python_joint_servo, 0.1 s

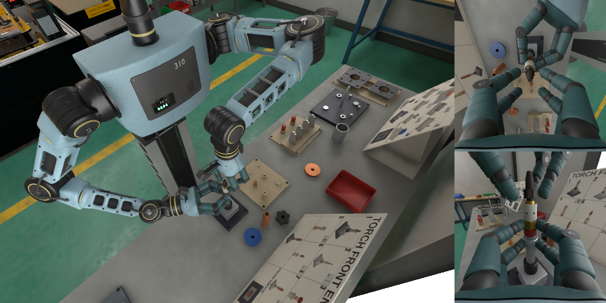R joints -27 39 -23 121 -44 25 152, 356 -49 139, 53 85 0, 85 -53 0, 10, tips 19 -13 130, 19 13 131, -19 14 131, -19 -13 131. L joints 102 14 -101 107 -81 79 -91, 359 -27 207, 0 0 -100, -100 5 0, 27, tips 18 22 131, 19 -22 131, -19 -21 131, -19 22 131. Torso joints 762. Base. Camera 621 -243 782, -47 39 -79, 70 72 -6
right.servo_j([-0.470, 0.682, -0.393, 2.107, -0.760, 0.429, 2.657])
right.gripper.move(0.010)
right.move_thumb(0.019, -0.013, 0.130)
right.move_index(0.019, 0.013, 0.131)
right.move_middle(-0.019, 0.014, 0.131)
right.move_ring(-0.019, -0.013, 0.131)
left.servo_j([1.783, 0.238, -1.764, 1.874, -1.413, 1.372, -1.592])
left.gripper.move(0.027)
left.move_thumb(0.018, 0.022, 0.131)
left.move_index(0.019, -0.022, 0.131)
left.move_middle(-0.019, -0.021, 0.131)
left.move_ring(-0.019, 0.022, 0.131)
torso.move(0.762)
base.move(0.000, 0.000, 0.000)

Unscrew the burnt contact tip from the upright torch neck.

right.servo_j([-0.473, 0.689, -0.391, 2.113, -0.761, 0.425, 2.659])
right.gripper.move(0.000)
right.move_thumb(0.019, 0.011, 0.119)
right.move_index(0.019, -0.028, 0.099)
right.move_middle(-0.019, -0.027, 0.100)
right.move_ring(-0.019, 0.027, 0.098)
left.servo_j([1.747, 0.226, -1.734, 1.823, -1.435, 1.409, -2.266])
left.gripper.move(0.018)
left.move_thumb(0.018, 0.016, 0.130)
left.move_index(0.019, -0.018, 0.131)
left.move_middle(-0.019, -0.017, 0.131)
left.move_ring(-0.019, 0.018, 0.131)
